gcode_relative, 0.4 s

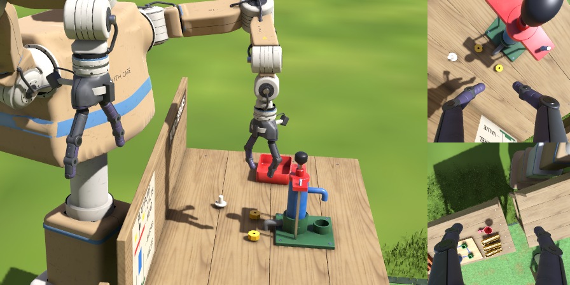R 343 -437 528, 3 0 -100, 0 100 0, 126, tips 0 -74 146, 0 74 147. L 376 273 217, 0 0 -100, 93 -37 0, 49, tips 0 33 146, 0 -33 147. Base. Camera 1000 -1351 1034, -39 83 -40, 90 44 3

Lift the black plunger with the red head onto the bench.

T2 G91 G1 X15.1 Y17.1 Z41.9 A0.3 B0.1 C-16.3 S49.7
